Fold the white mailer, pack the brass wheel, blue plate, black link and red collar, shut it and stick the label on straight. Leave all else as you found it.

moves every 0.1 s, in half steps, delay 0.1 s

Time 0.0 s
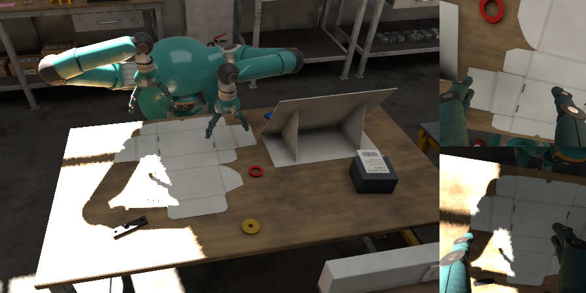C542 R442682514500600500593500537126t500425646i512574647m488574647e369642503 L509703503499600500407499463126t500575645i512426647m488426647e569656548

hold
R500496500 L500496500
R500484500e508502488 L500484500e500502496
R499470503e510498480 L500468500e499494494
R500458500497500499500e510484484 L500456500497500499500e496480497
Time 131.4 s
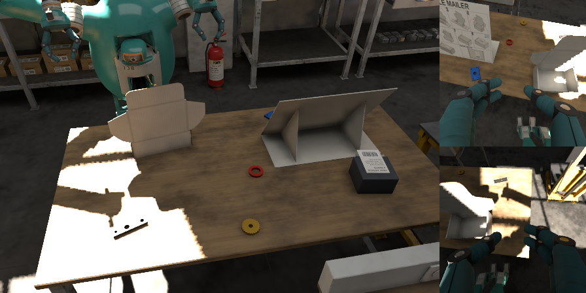C542 R372638522519582446406500466036t500473645i512526647m488526647e289604568 L494639564519582446406500466036t500527645i512474647m488474646e529605653

hold
hold
R500500500 L498500501
L499500503
hold
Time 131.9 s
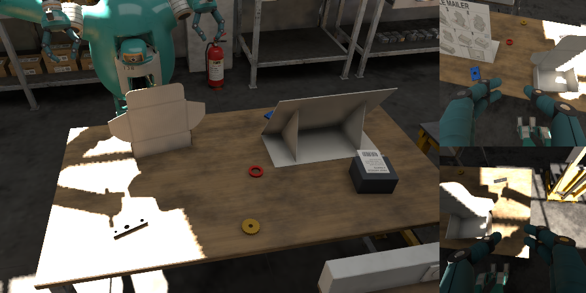C542 R372638521519582446406500466036t500473645i512526647m488526647e289604568 L494639564519582446406500466036t500527645i512474647m488474646e529605652

L500500500
hold
hold
R501510497e501516488 L501510497e507514490
R503528492503500501500e504544467 L502528495503500501500e517542475
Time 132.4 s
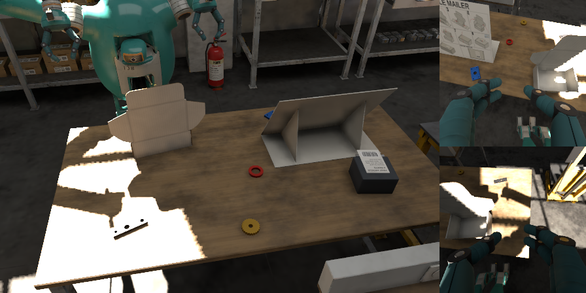C542 R373638522519582446406500466036t500473645i512526647m488526647e289604568 L493638564519582446406500466036t500527645i512474647m488474646e529605652

R502546490e507572453 L503548492505500502500e525572460
R502554495503500501500e506588451 L504556494e527588459
R500554500e505588458 L502554499e524588467
R500548504e504580465 L500548504e520580471
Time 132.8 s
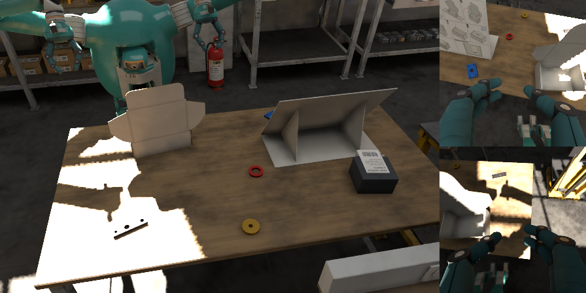C542 R373649520519583448406500466036t500473645i512526647m488526647e290617559 L494650562518584448406500466036t500527645i512474647m488474646e533618645

R498538505e505568473 L497538504e514568474
R499534503e506562475 L498534501499500498500e511562475
R499534503497500499500e508564474 L498534501e511564475
R499534503e511566471 L499536503497500499500e511568473
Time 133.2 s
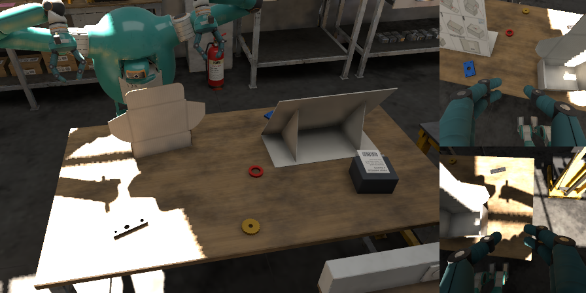C542 R373658521519583448406500466036t500473645i512526647m488526647e291633553 L494659563519583448406500466036t500527645i512474647m488474646e537634640

R499528503e512560470 L499530503e511564471
R501516502498500501500e518556467 L499518503497500499500e507558464
R501504502497500499500e516536473 L499502503e504536470
R501498502 Le503514483
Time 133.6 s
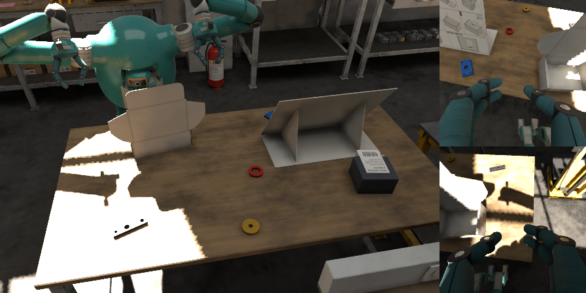C542 R373663521519582446406500466036t500473645i512526647m488526647e293646547 L494664564519582446406500466036t500527645i512474647m488474646e539647633

hold
hold
hold
R500502500 L500476500
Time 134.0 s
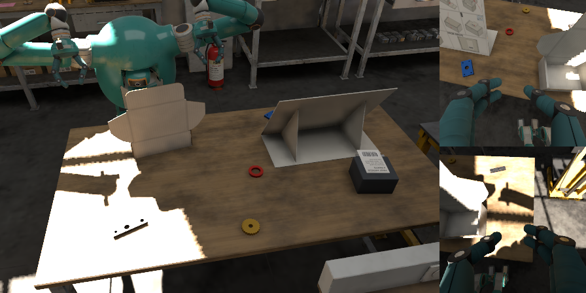C542 R373663521520582446406500466036t500473645i512526647m488526647e294648545 L494663564519582446406500466036t500527645i512474647m488474646e539649631

L500444500e492482473
L499416498e485462472
L500402500e478450473
L500414500e478452477
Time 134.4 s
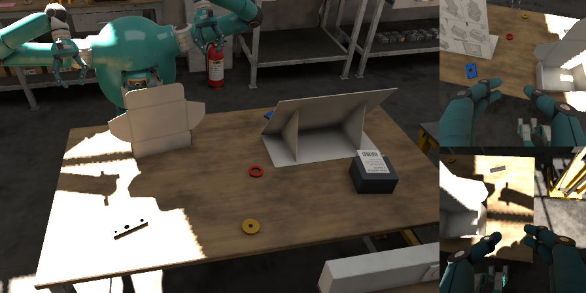C542 R373663521520582446406500466036t500473645i512526647m488526647e294648545 L494650564519582446406500466036t500527645i512474647m488474646e537645627

L500440500e484466485
L500468500
hold
hold
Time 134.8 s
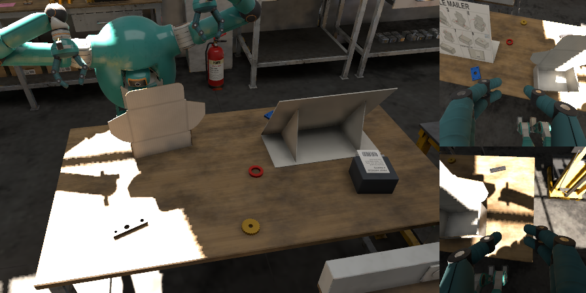C542 R373663521520582446406500466036t500473645i512526647m488526647e294648545 L493638564519582446406500466036t500527645i512474647m488474646e534637623

hold
B500501498
B502504492
B504509483
L504502498 B506514473
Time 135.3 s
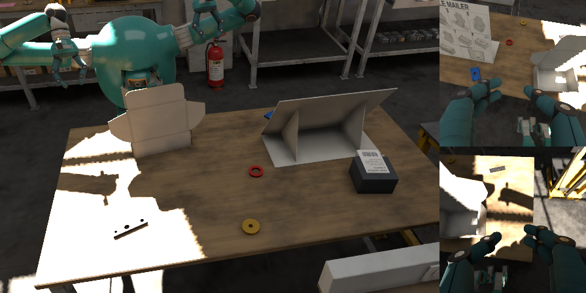C542 R372663522519582446406500467036t500473645i512526647m488526647e294648546 L493638563519582446406500467036t500527645i512474647m488474646e534637622

B508518464
B510522457
B512526450
B514529443
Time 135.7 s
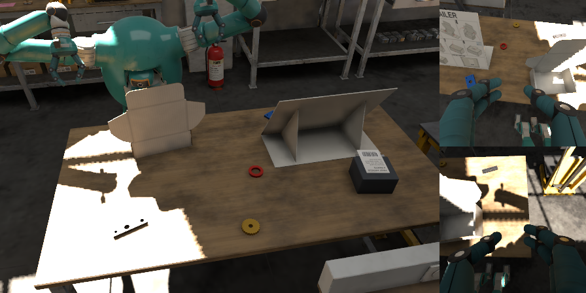C542 R368663524514582444403500477036t500473645i512526647m488526647e293648557 L493638553513582444403500477036t500527645i512474647m488474646e540637608

B515531437
B516533434
B517535431
B518536428
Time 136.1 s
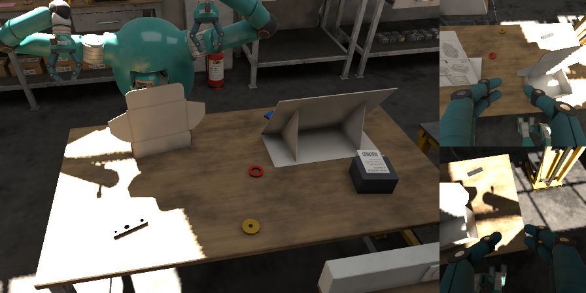C542 R363663530503582442400500495036t500473645i512526647m488526647e295648575 L491639535503582443400500495036t500527645i512474647m488474646e547637580

B518536427
B518536427
B518536429
B517534431
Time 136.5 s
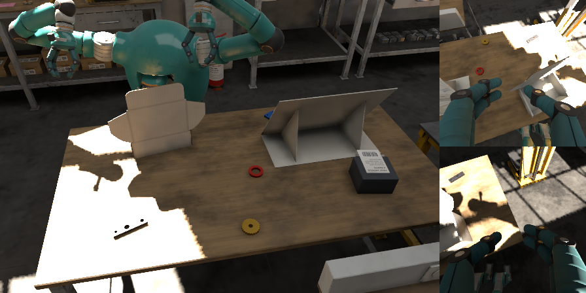C542 R358663537491582443401500517036t500473645i512526647m488526647e301648597 L484639515490582444401500517036t500527645i512474647m488474646e548637547

B516532435
B514530440
B513528446
B511524452
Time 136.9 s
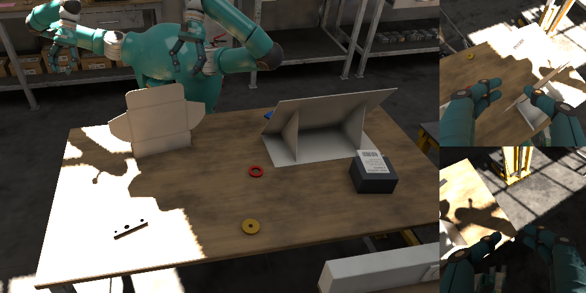C542 R355663545480582446407500536036t500473645i512526647m488526647e311648614 L474639498479582447407500536036t500527645i512474647m488474646e543637517

B509520460
B507516468
B505512477
B503507486
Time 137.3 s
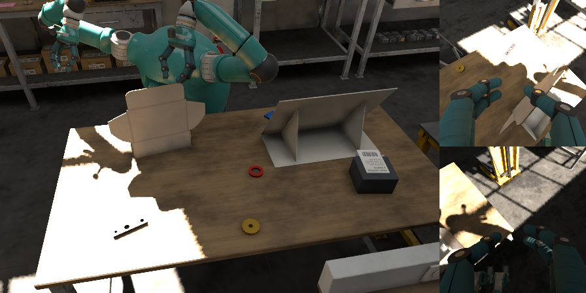C542 R354663550473582449412500547036t500473645i512526647m488526647e318648625 L466639489473582450412500547036t500527645i512474647m488474646e537637499

hold
hold
hold
hold
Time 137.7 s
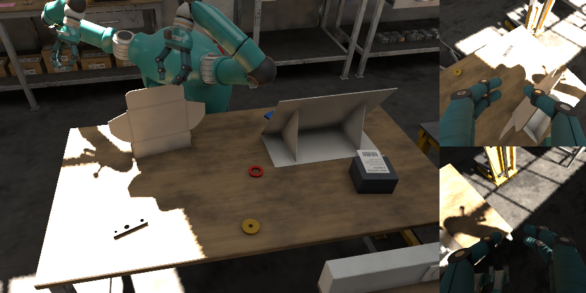C542 R353663551472582450413500549036t500473645i512526647m488526647e320648626 L464639487472582450413500549036t500527645i512474647m488474646e536638495

hold
hold
hold
hold
Le510492511
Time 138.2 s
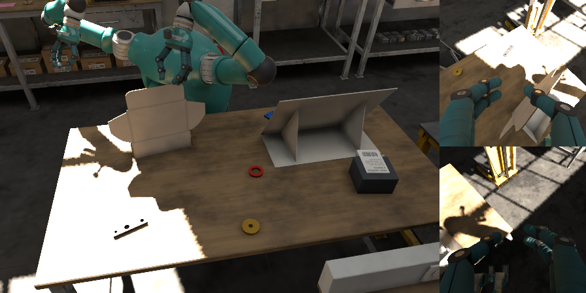C542 R353663551472582450413500549036t500473645i512526647m488526647e320648626 L464639487472582450413500549036t500527645i512474647m488474646e536638495

Le518486520
Le522484523
Le518484520
Le518486520
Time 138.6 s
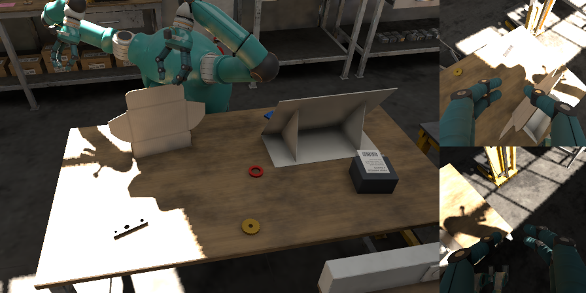C542 R353663551472582450413500549036t500473645i512526647m488526647e320648626 L464639487472582450413500549036t500527645i512474647m488474646e539635498

Le516488519
Le513488518
Le513488518
Le512488516
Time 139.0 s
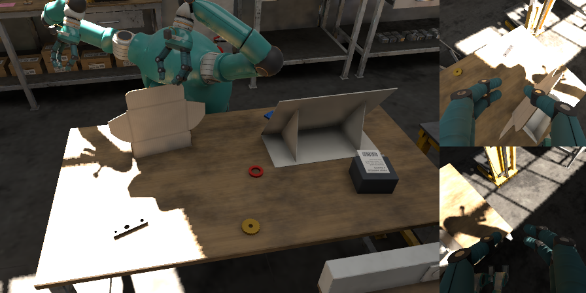C542 R353663551472582450413500549036t500473645i512526647m488526647e320648626 L464639487472582450413500549036t500527645i512474647m488474646e542632503

hold
hold
hold
hold
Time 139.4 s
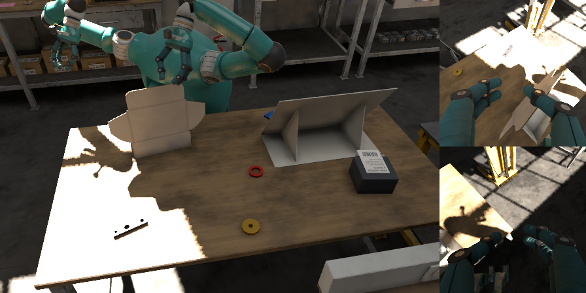C542 R353663551472582450413500549036t500473645i512526647m488526647e320648627 L464639487472582450413500549036t500527645i512474647m488474646e543631505

L505514478504500498500t500504500i500497500m500497500
L511530453507498497500t500512500i500488500m500488500e505528487
L516546426511496495500t500518500i500482500m500482500e508538483
L522554410513496494500
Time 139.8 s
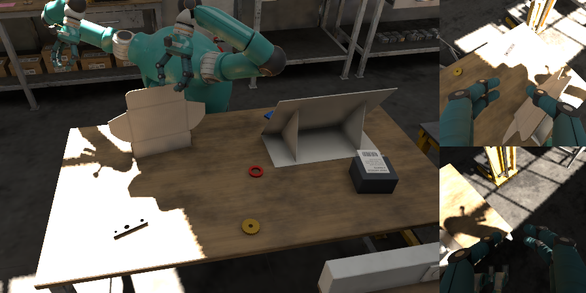C542 R353663552472582450413500549036t500473645i512526647m488526647e320648627 L466643481474584453413500548049t500534645i512468647m488468647e544633503

L529556405515496493500
L536554406516494492500
L544552409516494492500
L553548411515494493500
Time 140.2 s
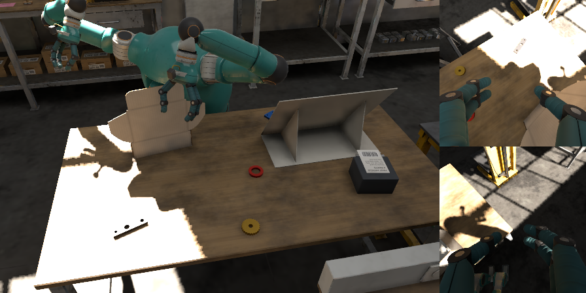C542 R353663551472582450413500549036t500473645i512526647m488526647e320648626 L472655460480590462411499545072t500545645i512456647m488456646e546640501

L561544414516494492500e501506497
L565542417516494492500
L568540418515494491500
L569542417515494491500
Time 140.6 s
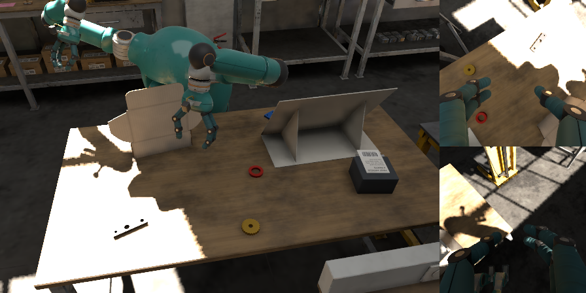C542 R353663551472582450413500549036t500473645i512526647m488526647e320648626 L486665442487595473409499541072t500545645i512456647m488456646e546642500

L568542418515494491500
L567546422516494492500
L570556432516496492500
L572566442514496491500
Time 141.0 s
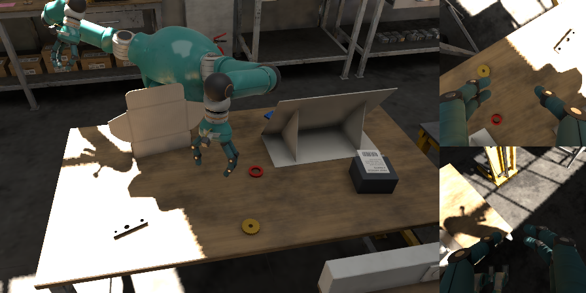C542 R353663551472582450413500549036t500473645i512526647m488526647e320648626 L501675425493599486407499537072t500545645i512456647m488456646e540644495

L571576454510496493500
L570582465508496494500
L568584475508496494500
L563582479509496496500
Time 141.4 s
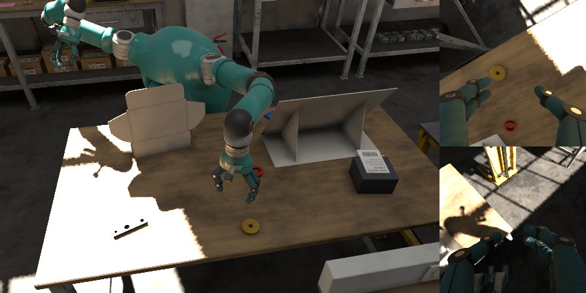C542 R353663551472582450413500549036t500473645i512526647m488526647e320648626 L516692416499600494406501535072t500545645i512456647m488456646e535649490

L550568483507498497500
L536548488505498496500
L519524493
hold
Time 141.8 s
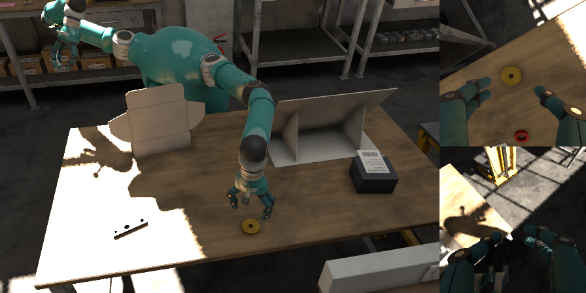C542 R353663551472582450413500549036t500473645i512526647m488526647e320648626 L526705412502600500406502533072t500545645i512456647m488456646e532655487

hold
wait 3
L501498502
hold
L500498500
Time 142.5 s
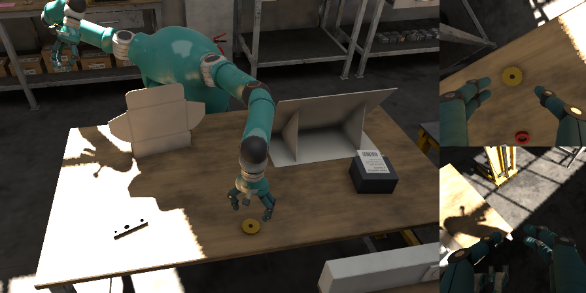C542 R353663551472582450413500549036t500473645i512526647m488526647e320648626 L526705412502600499406502533072t500545645i512456647m488456646e532655487

hold
hold
hold
Le496488502
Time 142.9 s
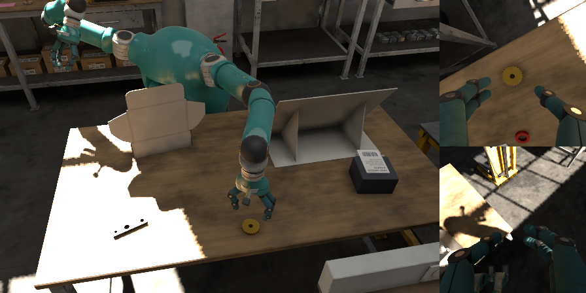C542 R353663551472582450413500549036t500473645i512526647m488526647e320648626 L526705412502600499406502533072t500545645i512456647m488456646e532655487

hold
L500500500e496486500
Le494482501
hold
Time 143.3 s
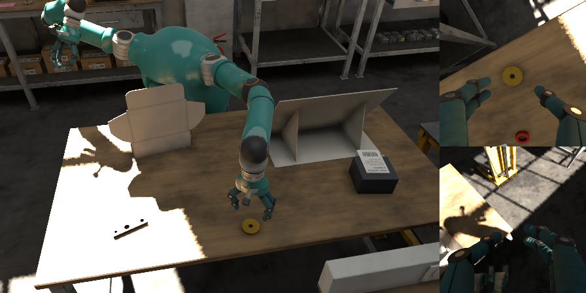C542 R353663551472582450413500549036t500473645i512526647m488526647e320648626 L526705412502600499406502533072t500545645i512456647m488456646e532653487

Le494484501
Le491482500
L500500500501500502500e487482501
Le489488501
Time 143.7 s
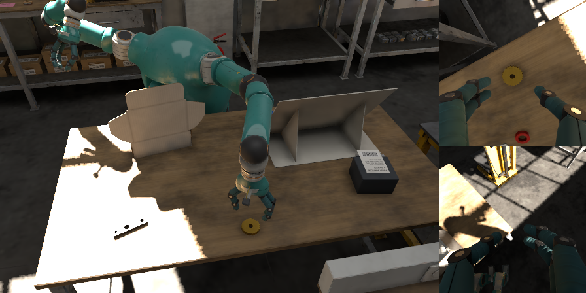C542 R353663551472582450413500549036t500473645i512526647m488526647e320648626 L526705412502600499406502533072t500545645i512456647m488456646e530649488

Le489486501
hold
Le489486501
hold
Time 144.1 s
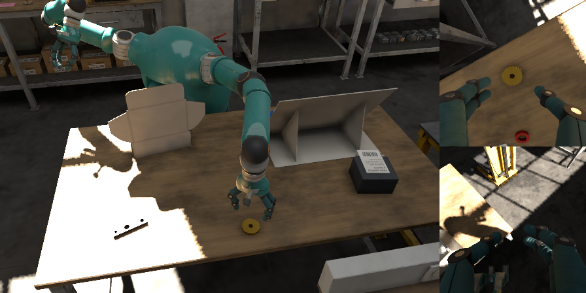C542 R353663551472582450413500549036t500473645i512526647m488526647e320648626 L526705412501600500406501533072t500545645i512456647m488456646e528647487

hold
hold
hold
L501520502
L502542504e519518502
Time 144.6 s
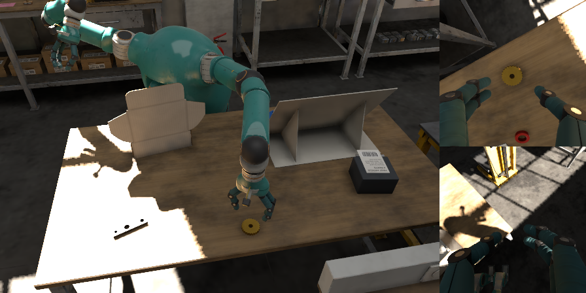C542 R353663551472582450413500549036t500473645i512526647m488526647e320648627 L526705412501600500406501533072t500545645i512456647m488456646e527645487

L506558504e525528502
L506564504e522530501
L504558503e517528499
L501548502
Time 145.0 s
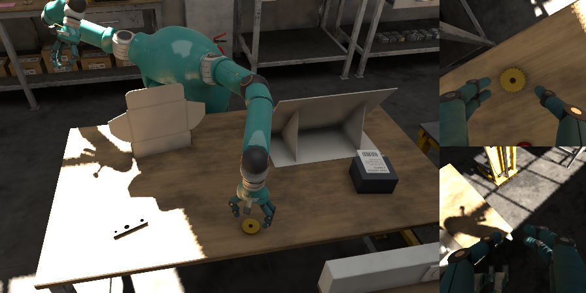C542 R353663551472582450413500549036t500473645i512526647m488526647e320648626 L527716413502600500406502533072t500545645i512456647m488456646e531650488

L502534499
L500526500
L500514500
hold
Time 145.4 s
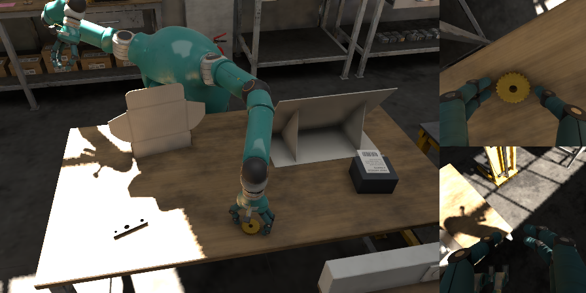C542 R353663551472582450413500549036t500473645i512526647m488526647e320648626 L528724413501600500406502533072t500545645i512456647m488456646e532654487

L500508500
Lt500501500
Lt500496500i500504500m500504500
L500504500t500495500i500505500m500505500
L500502500m500505500
Lt500495500i500505500m500505500
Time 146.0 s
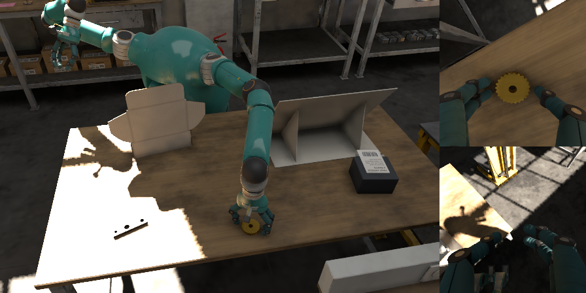C542 R353663552472582450413500549036t500473645i512526647m488526647e320648626 L527724413501600499406501533070t500544645i512456646m488458646e532654487

Lt500495500i500505500m500505500
Lt500495500i500505500m500505500
Lt500495500i500505500m500505500
Lt500495500i500505500m500505500
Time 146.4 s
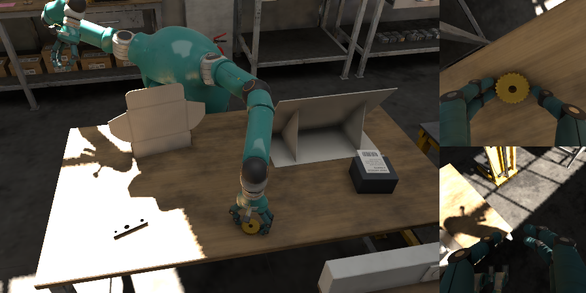C542 R353663551472582450413500549036t500473645i512526647m488526647e320648626 L527724413501600499406501533060t500540645i512461646m488463646e532654487

Lt500495500i500505500m500505500
Lt500495500i500505500m500505500
Lt500495500i500505500m500505500
L502502499t500500501i500505500m500499500
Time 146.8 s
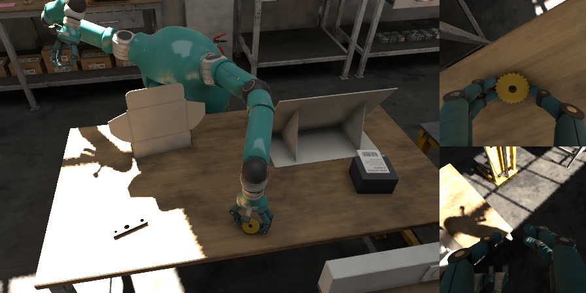C542 R353663551472582450413500549036t500473645i512526647m488526647e320648626 L527724413501600499406501533051t500536645i512466646m488468647e532654487

Lt500501500i500505500m500499500
Lt500494499i500503499m500504499
L500502500t500487497i500507498m500509498
Lt500482496i500510498m500513498
Li500511498
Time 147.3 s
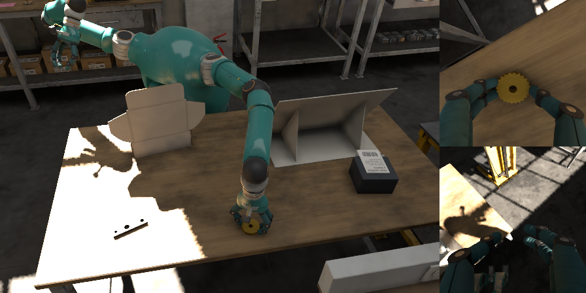C542 R353663551472582450413500549036t500473645i512526647m488526647e320648626 L527724413501600500406501533049t500535645i512468646m488469646e532654487

L502498499m500512498
L500476500
L500450500i500512498
L498424501
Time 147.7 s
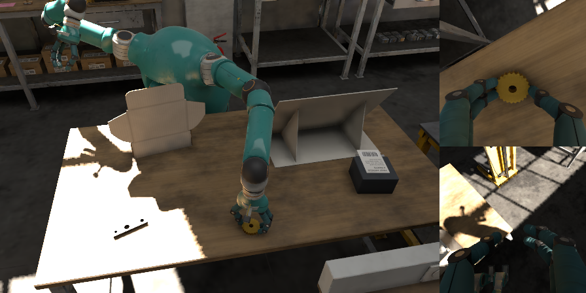C542 R353663551472582450413500549036t500473645i512526647m488526647e320648626 L528722413501600500406501533048t500534645i512468646m488469647e532653487

L496408502
L492396506498500501500
L487394515496502502500
L471414533495502503500
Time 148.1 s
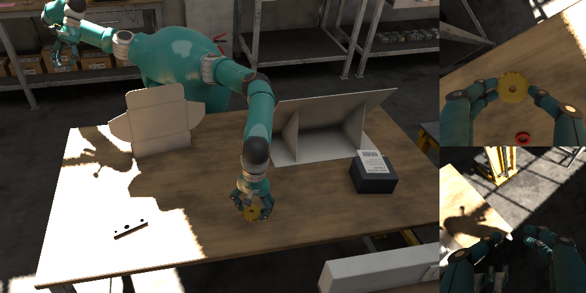C542 R353663551472582450413500549036t500473645i512526647m488526647e320648626 L527704414501600499406501533048t500534645i512469646m488469647e532647489

L456438552491504504500
L447448562487504506500
L440442570484504508500
L432438576484506508500e560522543
